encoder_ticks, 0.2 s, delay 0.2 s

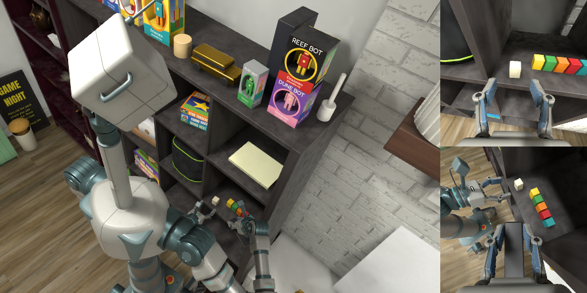R joints -21 57 5 134 -109 67 -27, 326 -260 952, 30 50 -81, 85 -52 -1, 36. L joints 0 0 -62 90 -65 -60 -103, 384 -90 825, 92 -7 -38, -7 -100 1, 65. Torso joints 455. Base. Camera -313 -412 2209, 59 26 -76, 51 -86 10
1813,2695,2110,3578,808,2807,1742,36,2043,2051,1348,3077,1308,1370,878,65,455,0,0,2048

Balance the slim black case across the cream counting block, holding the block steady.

1814,2695,2109,3579,807,2807,1743,0,2046,2046,1347,3067,1309,1373,883,65,455,0,0,2048
